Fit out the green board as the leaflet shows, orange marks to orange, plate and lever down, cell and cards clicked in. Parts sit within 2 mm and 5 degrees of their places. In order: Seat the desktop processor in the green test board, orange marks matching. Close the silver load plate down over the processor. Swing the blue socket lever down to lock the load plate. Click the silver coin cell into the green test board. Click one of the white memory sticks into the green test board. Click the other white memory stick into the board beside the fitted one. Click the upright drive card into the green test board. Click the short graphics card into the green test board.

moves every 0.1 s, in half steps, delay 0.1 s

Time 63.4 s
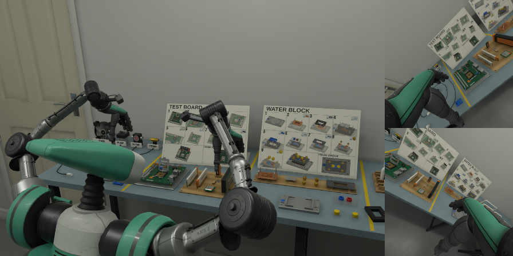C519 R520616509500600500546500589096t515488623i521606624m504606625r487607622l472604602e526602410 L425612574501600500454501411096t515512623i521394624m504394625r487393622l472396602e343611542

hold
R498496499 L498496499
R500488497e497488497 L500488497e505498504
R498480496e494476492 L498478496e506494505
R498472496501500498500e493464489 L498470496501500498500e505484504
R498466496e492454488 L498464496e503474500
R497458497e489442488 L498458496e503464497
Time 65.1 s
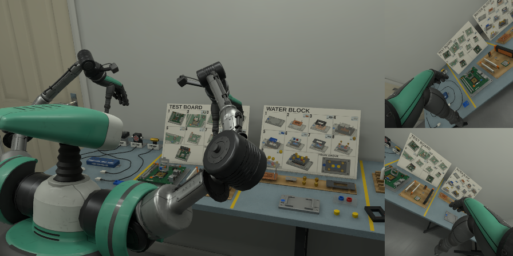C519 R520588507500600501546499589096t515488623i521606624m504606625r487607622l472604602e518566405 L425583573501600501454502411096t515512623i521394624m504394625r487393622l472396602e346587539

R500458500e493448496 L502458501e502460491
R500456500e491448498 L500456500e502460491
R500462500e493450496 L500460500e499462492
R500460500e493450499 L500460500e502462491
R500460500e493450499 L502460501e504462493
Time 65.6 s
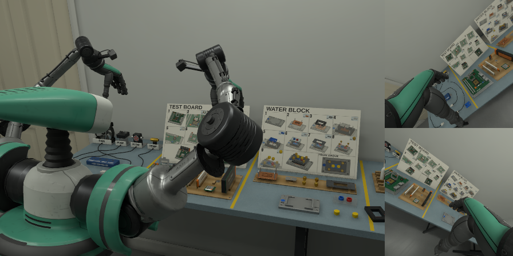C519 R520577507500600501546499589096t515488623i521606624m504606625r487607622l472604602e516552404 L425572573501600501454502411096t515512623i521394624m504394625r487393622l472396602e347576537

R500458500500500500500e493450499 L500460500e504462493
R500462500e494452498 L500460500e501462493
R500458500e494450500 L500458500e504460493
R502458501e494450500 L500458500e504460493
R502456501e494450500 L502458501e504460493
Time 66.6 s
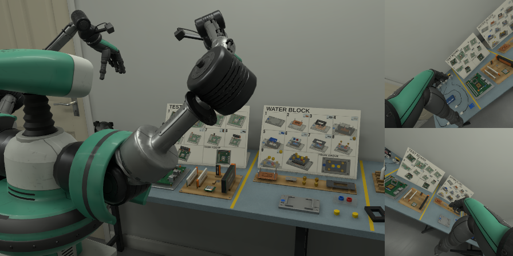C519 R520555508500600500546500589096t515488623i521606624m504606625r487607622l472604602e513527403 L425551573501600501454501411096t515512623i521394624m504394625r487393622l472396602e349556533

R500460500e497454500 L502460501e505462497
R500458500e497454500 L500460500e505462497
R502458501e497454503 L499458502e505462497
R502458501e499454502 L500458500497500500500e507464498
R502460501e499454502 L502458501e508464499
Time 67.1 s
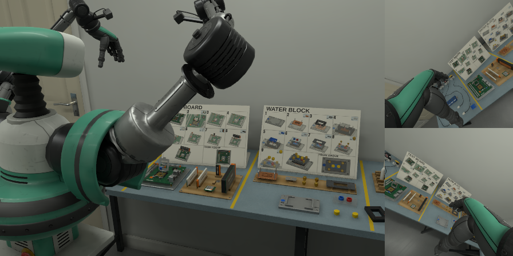C519 R520544508500600500546500589096t515488623i521606624m504606625r487607622l472604602e512515403 L425540574501600501454502411096t515512623i521394624m504394625r487393622l472396602e350546532

R500462500e499454502 L502462501500500500500e506466500
R500466500e500458500 L500468500e503470500
R500474500e502464501 L500474500e504476501
R500482500e502476501 L500480500e507488501
R500490500e503488503 Le509498502
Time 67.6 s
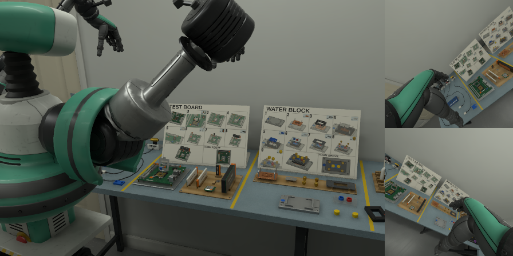C519 R520535508500600500546500589096t515488623i521606624m504606625r487607622l472604602e512504403 L425531574501600500454501411096t515512623i521394624m504394625r487393622l472396602e352538532

R500496500499500502500e502498504 L502496501
Re500500503
hold
L498496499
hold
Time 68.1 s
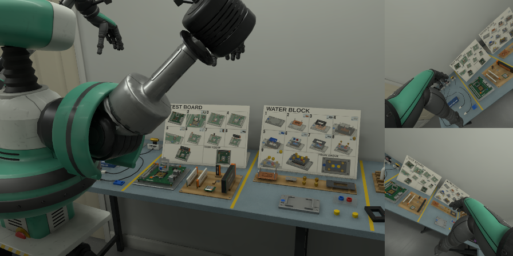C519 R520534508499600499546501589096t515488623i521606624m504606625r487607622l472604602e512503403 L426530574501600500454501411096t515512623i521394624m504394625r487393622l472396602e353538533

hold
B503501501
B508503502
B513505503
B517506504
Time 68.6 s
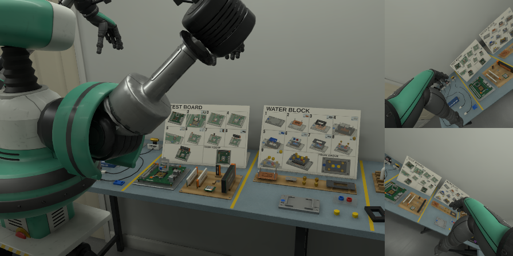C519 R520534509499600500545500589096t515488623i521606624m504606625r487607622l472604602e512503405 L425529574501600501454501411096t515512623i521394624m504394625r487393622l472396602e353537534

B521507505
R500500506 B525509506
B528510507
B531511508
B534512508
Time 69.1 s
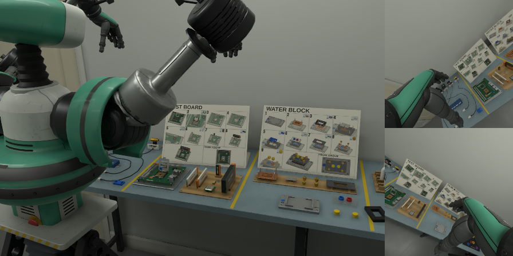C519 R520534524499600500544501590096t515488623i521606624m504606625r487607622l472604602e514503419 L424529588501600501456501410096t515512623i521394624m504394625r487393622l472396602e352537545

B537514509
B540515509
B541515510
B542515510
B543515510
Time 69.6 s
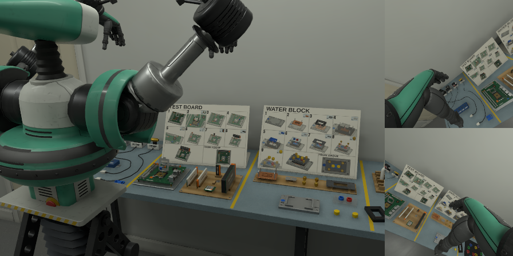C519 R520534549499600500541501591096t515488623i521606624m504606625r487607622l472604602e517503443 L421529609501600501459501409096t515512623i521394624m504394625r487393622l472396602e351537564

B543515510
B542515510
B541515510
B540515510
B538514510
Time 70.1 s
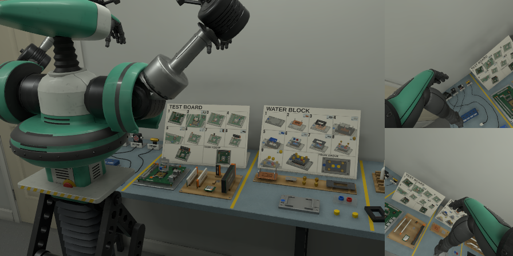C519 R518534576499600499537501593096t515488623i521606624m504606625r487607622l472604602e520503471 L418529633501600501462501407096t515512623i521394624m504394625r487393622l472396602e349537585

B536513509
B533512508
B530511507
B526509506
B522508505
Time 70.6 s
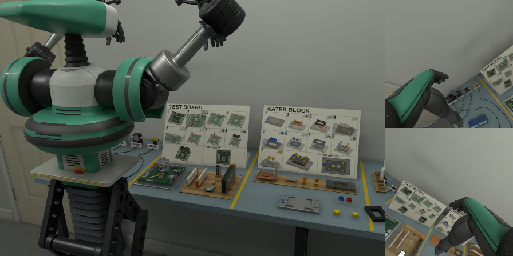C519 R516534599499600499534501594096t515488623i521606624m504606625r487607622l472604602e521502493 L414530653501600500465501406096t515512623i521394624m504394625r487393622l472396602e347537602

B518506504
B514505504
B510503503
hold
hold
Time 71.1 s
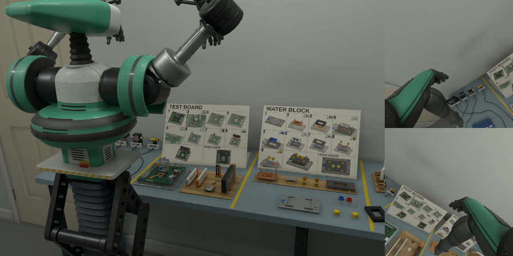C519 R515534610500600499533501594096t515488623i521606624m504606625r487607622l472604602e521502504 L412530662501600500467501406096t515512623i521394624m504394625r487393622l472396602e345537610

hold
hold
hold
hold
hold
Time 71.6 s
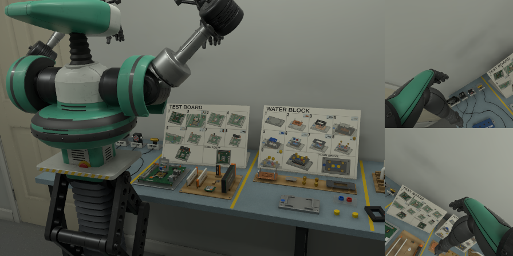C519 R515534609500600500533501594096t515488623i521606624m504606625r487607622l472604602e521502505 L412529661501600501467501406096t515512623i521394624m504394625r487393622l472396602e346537611

Rm500498500
Ri498500500m500481499r500489501l500498501
Ri496500500m500456485r500458494l502476507
Ri495500500m502445462r502437467l506446496
Rm502460457r503450448l507439468
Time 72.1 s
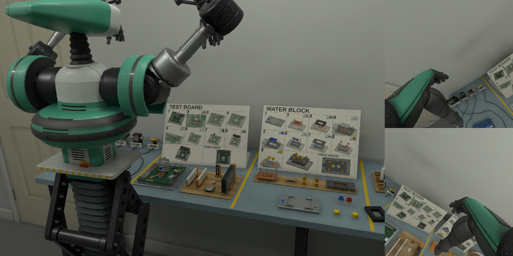C519 R515534610499600499533501594091t515488623i519606624m504583622r487589622l472597606e521503505 L412529662501600501467501406096t515512623i521394624m504394625r487393622l472396602e346537611

Ri498500500m502483469l505462455
Rl501489465
Rm500499494l500500486
Rm500500496r500501495l501500495
R501498498l501501497
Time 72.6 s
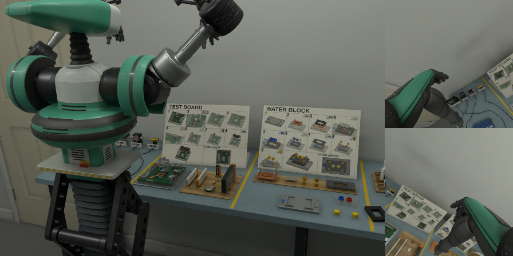C519 R515534610500600499533501594072t515488623i515605624m506544577r490539571l478538563e521503505 L412529662501600501467501406096t515512623i521394624m504394625r487393622l472396602e346537611

R507498495501498498500r500500498l501500498
R516496490503494500500r500500499l500501499
R529492485504492498500
R539490478505488497500e516520472
R549490473508484494500e518526463
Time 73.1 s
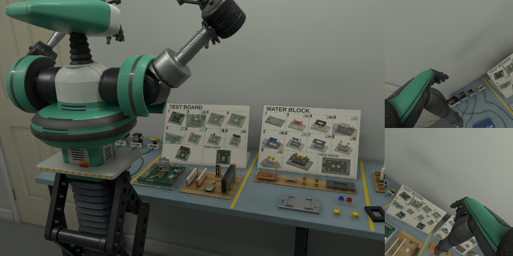C519 R518533608500600501529499596072t515488623i515606624m506544575r490540567l479539560e523505502 L412529662501600501467501406096t515512623i521394624m504394625r487393622l472396602e346537611

R554494467511480493500e525538458
R559500464511476493500e529550456
R563528459502474494500e529556459
R563576451490470497500e528558466
R552616445480466502500e526562469
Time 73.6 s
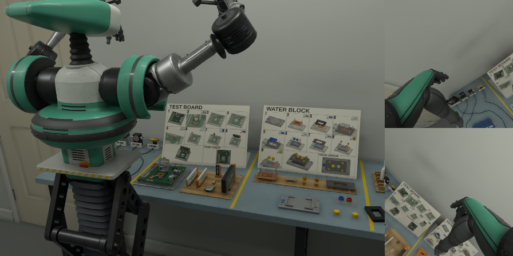C519 R532534600504600509511491599072t515488623i515606624m506544575r490540566l479539560e529515492 L412529662501600501467501406096t515512623i521394624m504394625r487393622l472396602e346537611

R537636444476458506500e525566477
R518646445478450510500e524572484
R494648448482442511500e522576487
R469652453489436517500e519582493
R446648459496430520500e516582500
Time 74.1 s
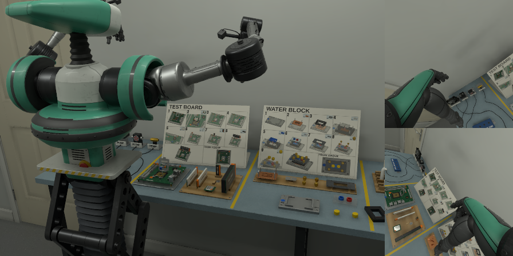C519 R539568585498600493470506595072t515488623i515606624m506544575r490540566l479539560e536534486 L412529662501600501467501406096t515512623i521394624m504394625r487393622l472396602e346537611

R443642465501424514500e514582512
R472634468505418491500
R491626471508416481500e508572522
R488618474507414485500e504570529
R474608478506410492500e502564535
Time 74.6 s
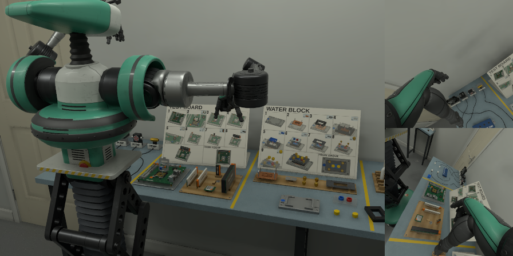C519 R530605576502600492416506554072t515488623i515606624m506544575r490540566l479539560e539554488 L412529662501600501467501406096t515512623i521394624m504394625r487393622l472396602e346537611

R465598483508408496500e501550543
R459588486510410501500e498546543
R457576489509410502500e497540547
R457568489506414505500e496534549
R461556493506418508500e496524549
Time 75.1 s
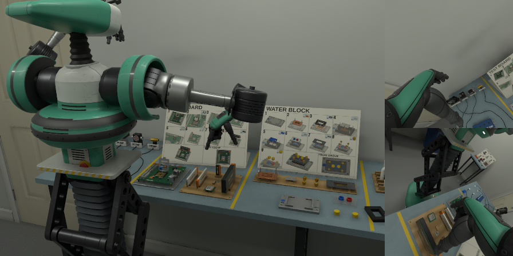C519 R522630573506600504403507477072t515488623i515606624m506544575r490540566l479539560e539568499 L412529662501600501467501406096t515512623i521394624m504394625r487393622l472396602e346537611

R465548494505424510500e495518546
R468540494504430508500e495514543
R474532494502438507500e493514539
R478524495501446508500e494508535
R484518494499454507500e495502530
